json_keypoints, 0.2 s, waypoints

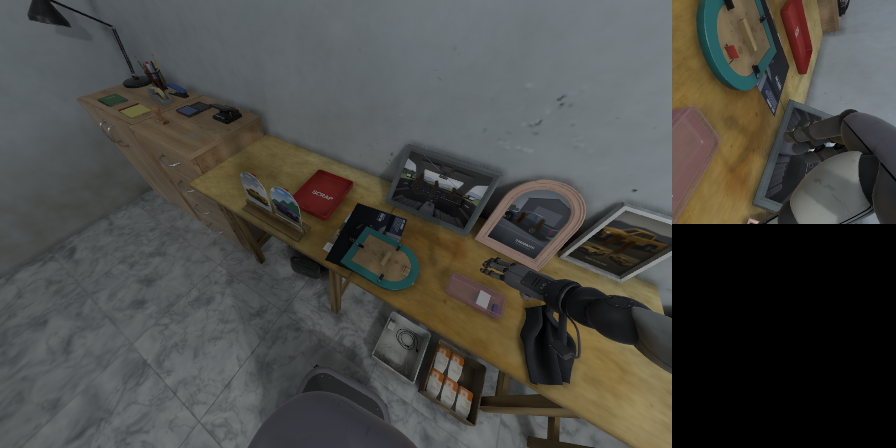R 498 -239 160, 46 -9 -88, 33 94 8, 81, tips 13 -10 103, 18 89 104, 3 90 105, -11 90 102. Base. Head 25 51. Camera 119 31 672, 56 27 -78, 43 -90 0
{"arm": {"points": [442.8, -228.5, 265.5, 481.9, -286.1, 155.6, 514.6, -191.3, 163.5], "thumb": [12.5, -10.4, 103.3], "index": [17.7, 89.0, 104.3], "middle": [3.3, 89.6, 105.3], "ring": [-10.5, 89.9, 102.2]}, "base": [0.0, 0.0, 0.000], "head": [0.444, 0.898]}

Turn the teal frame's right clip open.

{"arm": {"points": [442.1, -229.1, 265.9, 481.6, -287.4, 156.5, 513.5, -192.3, 163.5]}, "base": [33.3, 45.9, -0.040]}
